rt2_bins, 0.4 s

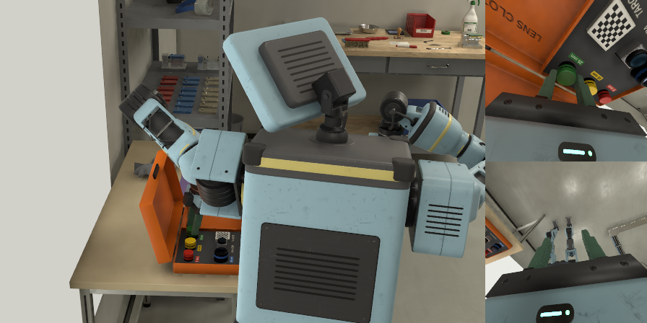R 355 -141 298, 0 0 -100, 1 -100 0, 58. L 348 412 61, -12 17 -98, -81 -58 0, 36. Base. Camera -1269 -52 1052, 89 17 -41, 20 -98 3

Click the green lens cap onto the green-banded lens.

0 128 128 128 128 128 128 120 128 128 129 128 128 128 189 128 128 128
